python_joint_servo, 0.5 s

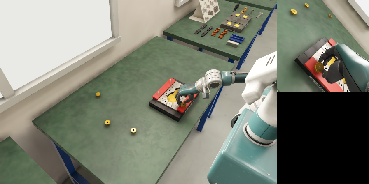R joints 102 103 -118 134 64 -45 20, 376 -304 916, 1 1 -100, 95 32 1, 12, tips 1 36 120, 24 64 125, 6 63 124, -10 42 60, -22 40 55. Torso joints 692. Base. Camera 130 436 1696, 44 -58 -69, -79 -62 2
arm.servo_j([1.785, 1.806, -2.061, 2.346, 1.114, -0.778, 0.356])
arm.gripper.move(0.012)
arm.move_thumb(0.001, 0.036, 0.120)
arm.move_index(0.024, 0.064, 0.125)
arm.move_middle(0.006, 0.063, 0.124)
arm.move_ring(-0.010, 0.042, 0.060)
arm.move_little(-0.022, 0.040, 0.055)
torso.move(0.692)
base.move(0.000, 0.000, 0.000)

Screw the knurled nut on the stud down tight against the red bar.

arm.servo_j([1.801, 1.804, -2.084, 2.356, 1.083, -0.791, 0.386])
arm.gripper.move(0.038)
arm.move_thumb(0.015, 0.021, 0.124)
arm.move_index(0.024, 0.073, 0.125)
arm.move_middle(0.006, 0.073, 0.125)
arm.move_ring(-0.010, 0.041, 0.065)
arm.move_little(-0.021, 0.039, 0.060)
base.move(-0.001, 0.001, 0.001)
